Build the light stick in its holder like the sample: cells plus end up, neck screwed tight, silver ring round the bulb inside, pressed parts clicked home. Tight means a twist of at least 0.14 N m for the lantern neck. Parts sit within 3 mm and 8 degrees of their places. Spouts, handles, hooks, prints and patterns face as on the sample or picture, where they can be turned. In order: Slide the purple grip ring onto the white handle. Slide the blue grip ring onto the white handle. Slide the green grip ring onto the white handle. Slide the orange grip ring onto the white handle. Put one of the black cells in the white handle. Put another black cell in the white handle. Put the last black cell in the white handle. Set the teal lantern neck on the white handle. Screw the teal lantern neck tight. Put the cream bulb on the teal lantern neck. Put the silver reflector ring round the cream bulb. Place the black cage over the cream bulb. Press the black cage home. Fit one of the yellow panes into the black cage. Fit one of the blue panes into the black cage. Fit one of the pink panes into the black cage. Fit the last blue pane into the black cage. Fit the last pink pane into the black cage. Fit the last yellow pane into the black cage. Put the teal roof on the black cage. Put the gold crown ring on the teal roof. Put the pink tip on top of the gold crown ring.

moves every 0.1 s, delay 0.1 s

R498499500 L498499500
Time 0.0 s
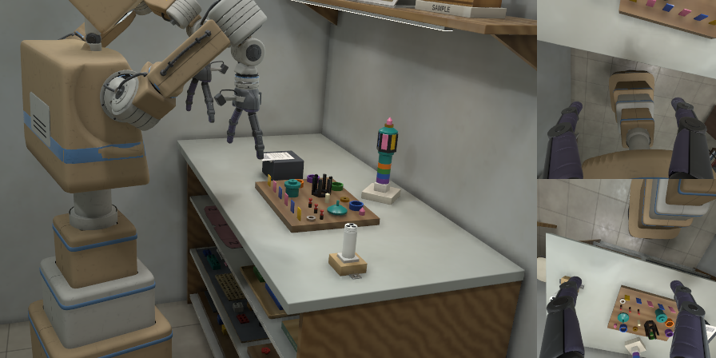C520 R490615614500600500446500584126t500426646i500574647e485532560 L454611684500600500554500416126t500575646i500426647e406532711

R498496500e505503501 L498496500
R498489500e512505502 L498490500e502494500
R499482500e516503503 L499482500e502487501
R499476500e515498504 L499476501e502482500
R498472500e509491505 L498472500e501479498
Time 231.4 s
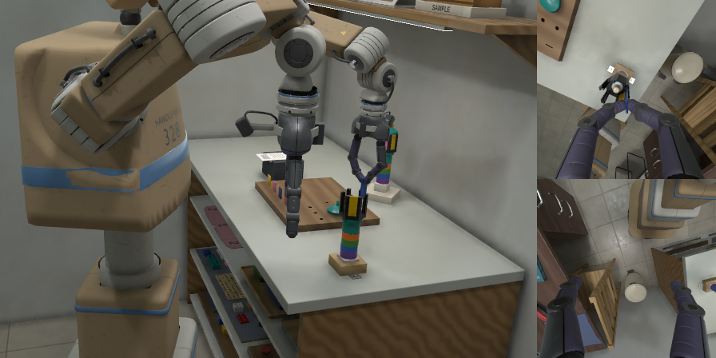C520 R512592461500600500501500600126t500426646i500574647e484518415 L561620579498600501576502435000t500508645i500494646e511537598

L498504501
L498509501
L498514501
L498516500
L498515500
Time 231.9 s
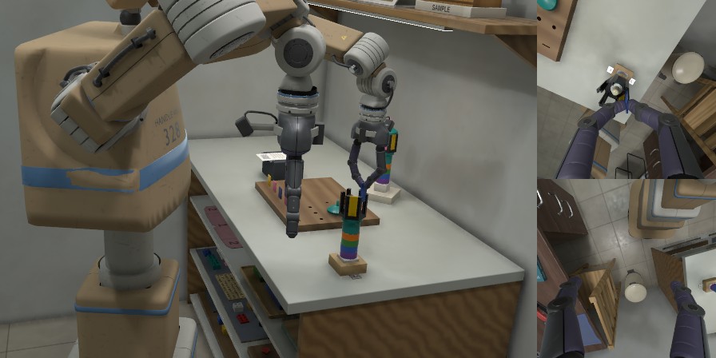C520 R512592461500600500501500600126t500426646i500574647e484518415 L561624579499600501576502435000t500508645i500494646e512539598

L498513501
L498510501
L498507501
L498503501
hold
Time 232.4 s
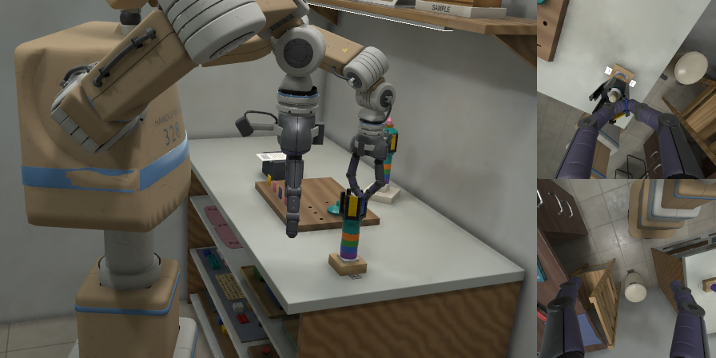C520 R512592461500600500501500600126t500426646i500574647e484518415 L561631578498600501576502435000t500508645i500494646e513543598

hold
Lt500494498i500509496
Lt500499500i500501500
Lt500502500i500498500
Lt500504500i500496500
Lt500506500i500494500
Lt500505500i500494500
Lt500502500i500496500
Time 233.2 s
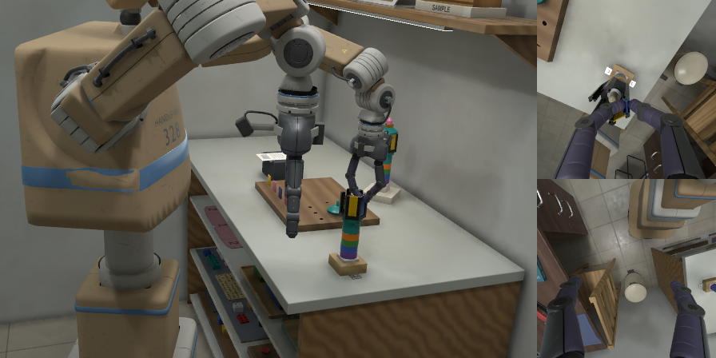C520 R512592461500600500501500600126t500426646i500574647e484518415 L561631578499600501576502435006t500512646i500490646e513543598

hold
hold
hold
L498494501
L498487501
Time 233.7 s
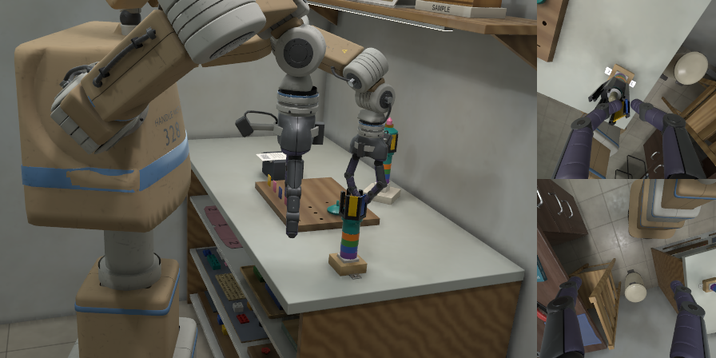C520 R512592461500600500501500600126t500426646i500574647e484518415 L561631578499600501576502435012t500514646i500486646e513543598

L496481505500498500500
L492478513500495500500
L487481524500491500500
L481491536500486500500
L478501544500483500500
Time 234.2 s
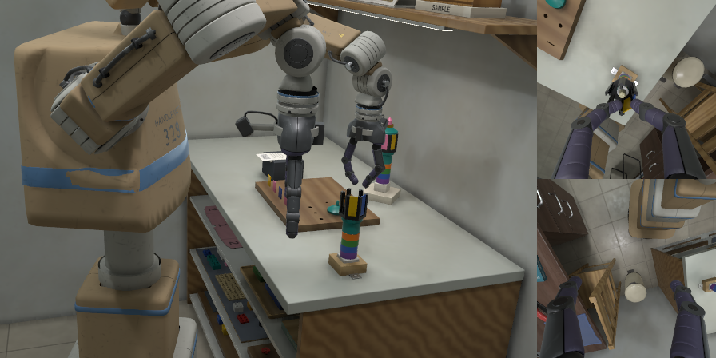C520 R512592460500600500501500600126t500426646i500574647e484518415 L559622584499600501581501441012t500514646i500486646e510537606

L477507545500484500500
L477512545500485500500
L478517543500486500500
L478520543500487500500
L478521544500487500500e482511532
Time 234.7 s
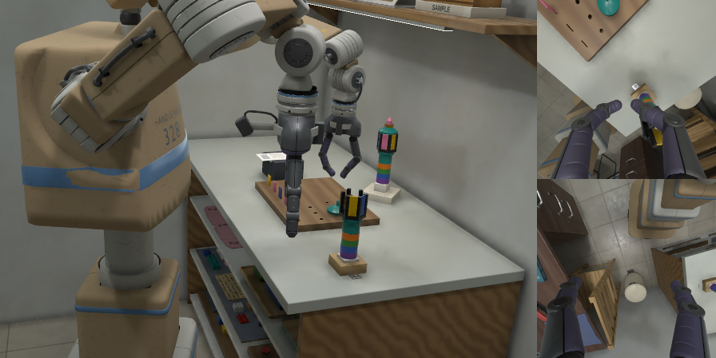C520 R512592461500600500501500600126t500426646i500574647e484518415 L548627608500600500594501467012t500514646i500486646e503539632

L479521543500487500500
L478521543500486500500
L478521544500486500500
L479520542500487500500
L479520542500487500500
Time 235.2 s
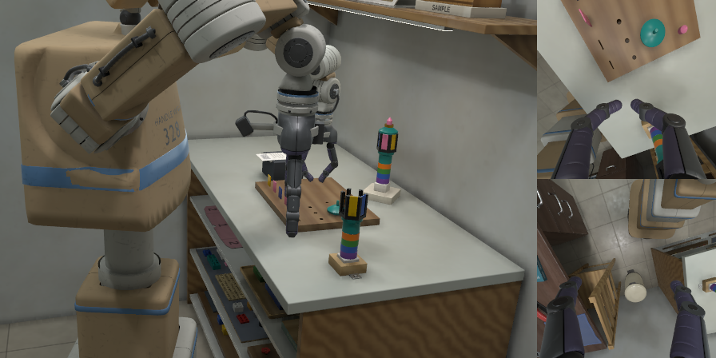C520 R512592461500600500501500600126t500426646i500574647e484518415 L537640632500600500600500492012t500514646i500486646e491546649

L479520543501487500500e480518518
L479520543501487500500
L479520542500487499500
L480518538500488499500e483516512
L482515533501490500500
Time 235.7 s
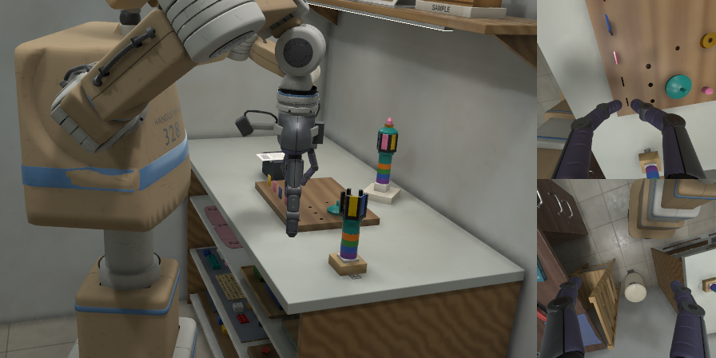C520 R512592461500600500501500600126t500426646i500574647e484518415 L528651654499600499599501515012t500514646i500486646e479555660

L486511526501492500500
L491507517501494499500
L495503509
L497500503500499500500
hold
